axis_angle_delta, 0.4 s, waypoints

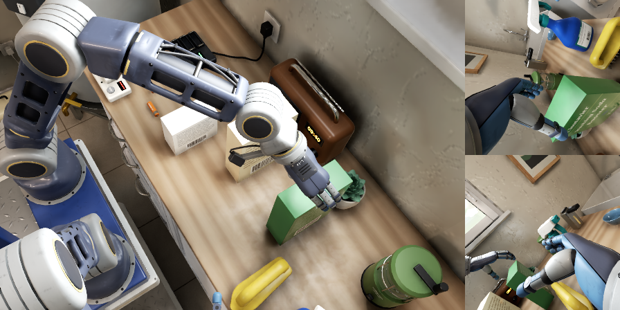R 403 -402 243, 81 57 9, 58 -81 -10, 81, tips 13 -10 103, 18 89 104, 3 90 105, -11 90 102. L 635 -286 247, 41 0 -91, -1 100 0, 81, tips 13 8 104, 18 -87 105, 3 -87 105, -11 -88 102. Camera 322 -438 964, 27 36 -89, 84 -55 4

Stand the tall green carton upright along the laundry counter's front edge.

right rotation: -0.44 -0.90 -0.08 0.1
left position: 2.4 0.0 -5.1; rotation: 0.02 0.13 -0.99 0.5; thumb: 0.0 -0.1 0.0; index: 0.0 0.0 0.0; middle: 0.0 0.0 0.0; ring: 0.0 0.1 0.0
